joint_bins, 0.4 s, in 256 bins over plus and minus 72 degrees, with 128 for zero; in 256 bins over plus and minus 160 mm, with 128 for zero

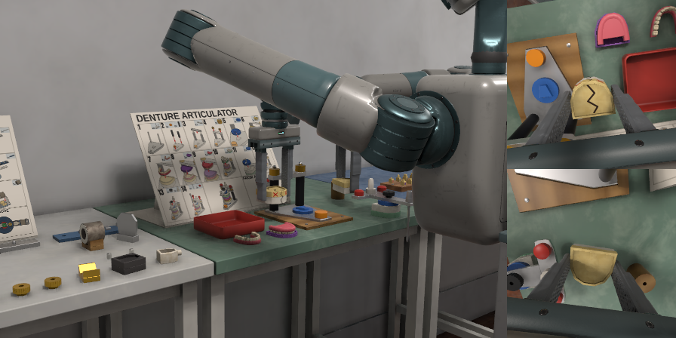R joints 99 38 -96 110 -83 88 -2, 567 -171 884, 0 0 -100, 96 -29 0, 66. L joints 116 27 -115 110 108 -70 76, 552 104 895, 0 -1 -100, -1 100 -1, 66. Torso joints 584. Base. Camera -615 1078 1220, 78 -61 -17, -61 -79 1

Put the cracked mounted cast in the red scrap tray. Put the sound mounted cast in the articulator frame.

130 108 126 123 130 124 199 111 130 146 124 131 125 124 114 111 129 128 128 128
